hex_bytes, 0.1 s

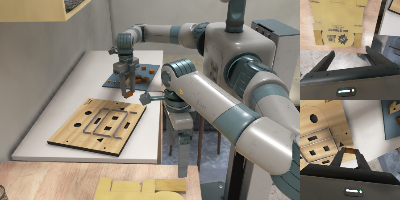R -124 665 1239, 0 100 1, 67 0 74, 47. L 62 554 633, 0 100 0, -16 0 99, 128. Base. Camera 761, -1 50 87, 100 3 0

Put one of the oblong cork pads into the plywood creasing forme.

74B7098027F9802745B6A800800800800800800000800800800
